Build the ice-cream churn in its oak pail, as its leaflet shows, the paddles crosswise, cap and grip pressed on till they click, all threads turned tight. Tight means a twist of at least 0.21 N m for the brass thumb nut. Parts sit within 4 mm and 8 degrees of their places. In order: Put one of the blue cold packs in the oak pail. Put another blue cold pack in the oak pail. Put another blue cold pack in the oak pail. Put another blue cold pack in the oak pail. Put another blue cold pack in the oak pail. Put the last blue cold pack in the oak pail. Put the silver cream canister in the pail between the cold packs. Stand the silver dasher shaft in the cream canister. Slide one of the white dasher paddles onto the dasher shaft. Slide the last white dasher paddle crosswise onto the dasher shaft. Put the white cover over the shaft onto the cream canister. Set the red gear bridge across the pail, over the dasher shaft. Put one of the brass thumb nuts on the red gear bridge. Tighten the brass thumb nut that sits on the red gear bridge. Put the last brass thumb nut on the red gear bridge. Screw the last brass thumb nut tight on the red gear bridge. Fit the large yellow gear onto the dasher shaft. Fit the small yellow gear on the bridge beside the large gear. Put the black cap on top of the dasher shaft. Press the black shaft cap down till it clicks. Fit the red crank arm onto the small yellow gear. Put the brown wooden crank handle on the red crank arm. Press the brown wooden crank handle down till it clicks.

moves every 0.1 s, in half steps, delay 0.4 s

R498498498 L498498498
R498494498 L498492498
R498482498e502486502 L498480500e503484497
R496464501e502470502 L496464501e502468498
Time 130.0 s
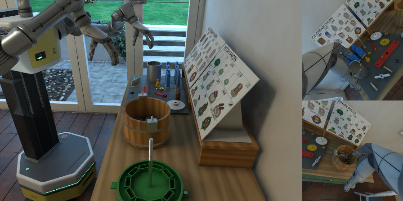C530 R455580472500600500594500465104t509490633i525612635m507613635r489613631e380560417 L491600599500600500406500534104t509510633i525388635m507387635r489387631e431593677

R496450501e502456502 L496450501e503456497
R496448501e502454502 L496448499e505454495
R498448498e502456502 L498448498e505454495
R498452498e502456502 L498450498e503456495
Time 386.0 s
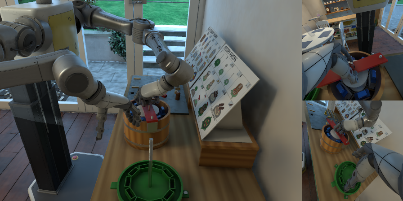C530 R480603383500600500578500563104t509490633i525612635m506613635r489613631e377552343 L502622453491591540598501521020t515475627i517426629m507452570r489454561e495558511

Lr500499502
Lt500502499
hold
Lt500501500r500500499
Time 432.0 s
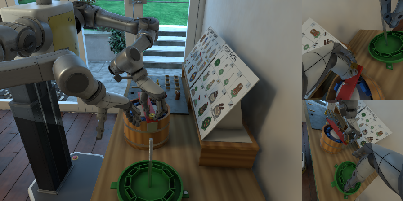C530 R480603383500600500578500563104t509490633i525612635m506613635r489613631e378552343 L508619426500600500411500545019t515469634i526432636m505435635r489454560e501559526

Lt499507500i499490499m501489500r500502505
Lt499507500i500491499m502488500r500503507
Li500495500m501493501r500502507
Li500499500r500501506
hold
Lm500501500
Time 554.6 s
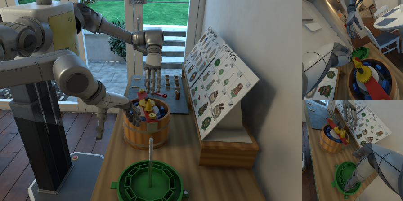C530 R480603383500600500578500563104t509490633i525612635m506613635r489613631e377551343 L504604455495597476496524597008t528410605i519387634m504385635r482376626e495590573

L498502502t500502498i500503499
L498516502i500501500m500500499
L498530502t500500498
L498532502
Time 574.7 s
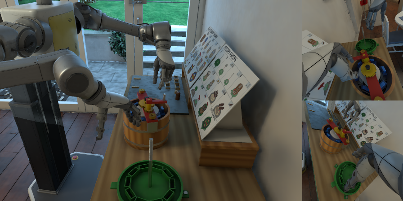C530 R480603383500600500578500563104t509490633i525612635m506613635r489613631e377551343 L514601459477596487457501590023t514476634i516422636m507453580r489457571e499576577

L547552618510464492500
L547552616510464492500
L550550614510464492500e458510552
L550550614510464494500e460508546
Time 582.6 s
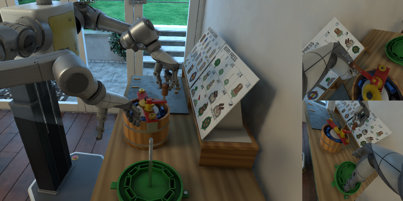C530 R480603383500600500578500563104t509490633i525612635m506613635r489613631e377551343 L521597443498600499406498534010t516468634i517433635m507452568r489453560e502571539

L496506502t500481494
L496506502t500481494
L498506502t500481494
L498508502t500481494
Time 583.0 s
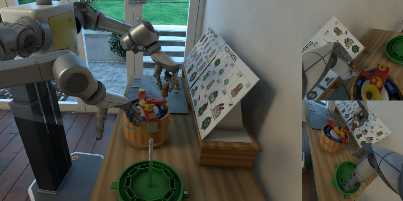C530 R480603383500600500578500563104t509490633i525612635m506613635r489613631e377551343 L521599444498600499406499534010t516468634i517433635m507452568r489453560e502572540

L498508502t500481494
L498506504t500481494
L498506504t500481494
L498506502t500481494
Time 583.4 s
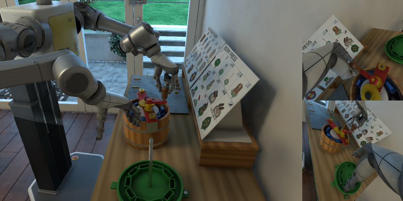C530 R480603383500600500578500563104t509490633i525612635m506613635r489613631e377551343 L521601443498600499406498534010t516468634i517433635m507452568r489453560e502573540

L498506502t500481494
L498504502t500481494
Lt500481494
Lt500482494
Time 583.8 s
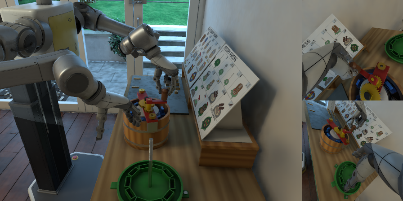C530 R480603383500600500578500563104t509490633i525612635m506613635r489613631e377551343 L521603444498600499406498534010t516468634i517433635m507452568r489453560e501575540

Lt500482494
Lt500486496i503514496
Lt500495499i501505499
Lt500501500i500499500
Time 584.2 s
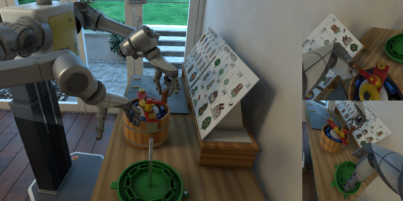C530 R480603383500600500578500563104t509490633i525612635m506613635r489613631e377551343 L521604443498600499406499534009t516468634i517432635m507452568r489453560e501575540

hold
Lt500501500
Lt500501500i500500499
Lt500503500i500498500
Lt499506500i500493500m500501504r500501503
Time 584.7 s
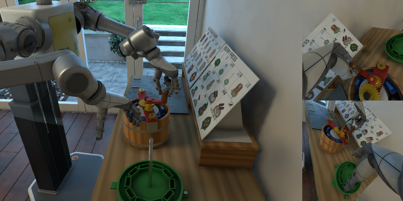C530 R480603383500600500578500563104t509490633i525612635m506613635r489613631e377551343 L521604443498600499406498534012t515469634i517430635m507452568r489453560e501575540

Lm500501507r500501505
Lm500502508r500501506
Lt500501500m499500507r500501506
Lm499500505r500501505
Lr500502504
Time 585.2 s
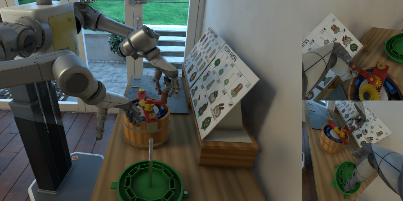C530 R480603383500600500578500563104t509490633i525612635m506613635r489613631e377551343 L521604443498600499406498534016t515472634i517428635m507452569r489453561e501575540

Lm500500502
L498492504r500501502
L498472504
L496450504498500498500
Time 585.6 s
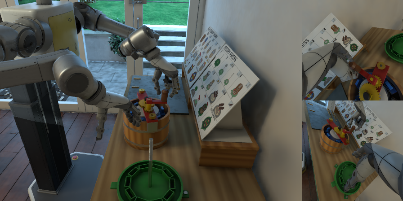C530 R480603383500600500578500563104t509490633i525612635m506613635r489613631e377551343 L521604443498600499406498534021t514476634i517423635m507453578r489455568e501575540

L494442508493498486500
L492446512485496473500e505488514
L489460514481494469500e503498520
L490472512485496473500e501502516
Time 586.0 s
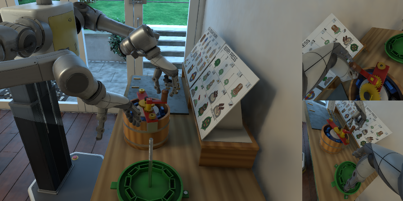C530 R480603383500600500578500563104t509490633i525612635m506613635r489613631e377551343 L521602444498600499406498534021t514476634i517423635m507454580r489457571e501574540

L494488508491498484500e500504508
L496496504
hold
hold
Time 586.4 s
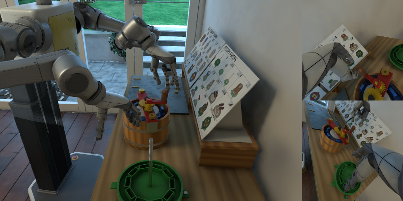C530 R480603383500600500578500563104t509490633i525612635m506613635r489613631e377551343 L520591445513599490406516531021t514476634i517423635m507454580r489457572e503572543

hold
Lt501493501i500490501m500500506r500500501
Lt506464496i500464497m498489534r500501517
Lt512439483i505441484m496443555r496473551
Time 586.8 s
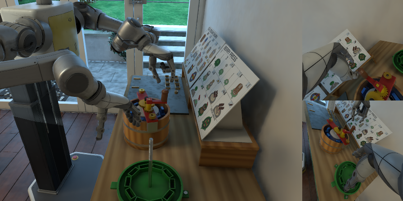C530 R480603383500600500578500563104t509490633i525612635m506613635r489613631e377551343 L520590445520597486407524529021t514476634i517423635m507454580r489457572e503572544

Lt514433471i510440475m498395533r493417551
Lt510454473i510458474m500393496r492394519
Lt506474479i508480484r496417488
Lt502493493i503496496m501487491r499464481
Lt500502501i498507507r500490492
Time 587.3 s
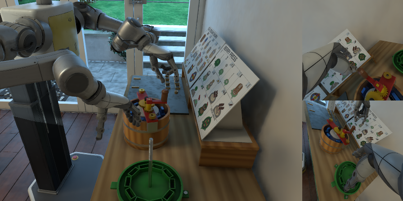C530 R480603383500600500578500563104t509490633i525612635m506613635r489613631e377551343 L520590445520597487407524529013t519445632i517389633m505442616r489457593e503572544

Lt497514502i491540527m499546521r501520512
Lt495531494i490574529m500593502r504576514
Lt494546483i494583518m502601464r507604478
Lt495542483i499561503m503566446r507581450
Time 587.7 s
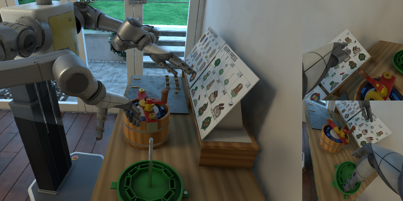C530 R480603383500600500578500563104t509490633i525612635m506613635r489613631e377551343 L520590445520597487407524529039t530398604i528347608m505338614r481350612e503572544

Lt498522485i501531497m502521459r504534448
Li500510498
Lt500504498i500506498r500500491
L498502502i501506498
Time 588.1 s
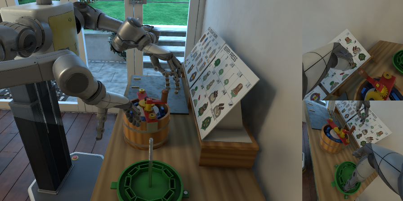C530 R480603383500600500578500563104t509490633i525612635m506613635r489613631e377551343 L520590445520597487407523529000t525428603i517412639m504432622r485423625e503572544

L500516502m500500499
L500528504
L500532504i500502500
L498528504
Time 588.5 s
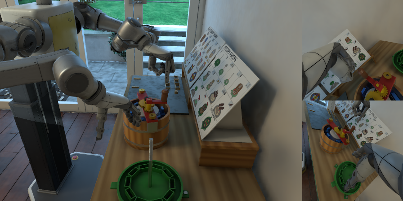C530 R480603383500600500578500563104t509490633i525612635m506613635r489613631e377551343 L520590445520597487407524529000t523450588i518443636m506453581r489457573e503572544

L498520502
L498514502i500499500
L498512502i500501500
L498514502
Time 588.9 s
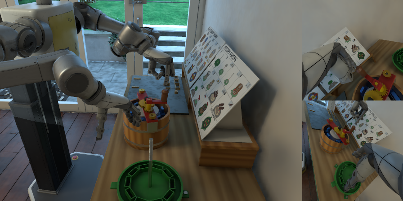C530 R480603383500600500578500563104t509490633i525612635m506613635r489613631e377551343 L520595445520597487407523529000t522452587i519448634m506453580r489457571e502575545

L498518502i500501500
L498520502i500502499
L496518502502500502500
hold
